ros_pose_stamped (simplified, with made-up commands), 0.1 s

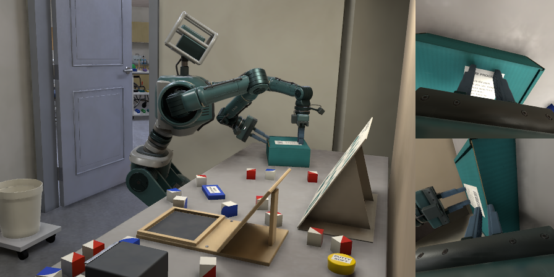R 398 -7 853, 89 0 -46, -46 0 -89, 12. L 550 -7 853, 0 0 -100, 1 -100 0, 34. Base. Camera 330 -1884 1218, -10 98 -19, 99 11 3
right_pose: {position: {x: 0.3983, y: -0.0072, z: 0.8529}, orientation: {x: -0.605, y: 0.603, z: -0.367, w: 0.369}}
right_gripper: {position: 0.0120}
left_pose: {position: {x: 0.5501, y: -0.0069, z: 0.8532}, orientation: {x: 1.000, y: 0.003, z: 0.002, w: 0.000}}
left_gripper: {position: 0.0340}
base: {forward: 0.0000, left: 0.0000, turn_left: 0.000}

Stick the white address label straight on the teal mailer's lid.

right_pose: {position: {x: 0.3961, y: -0.0070, z: 0.8299}, orientation: {x: -0.605, y: 0.603, z: -0.367, w: 0.367}}
left_pose: {position: {x: 0.5518, y: -0.0047, z: 0.8483}, orientation: {x: 1.000, y: 0.004, z: 0.002, w: -0.002}}
left_gripper: {position: 0.0341}
base: {forward: 0.0001, left: 0.0001, turn_left: 0.000}
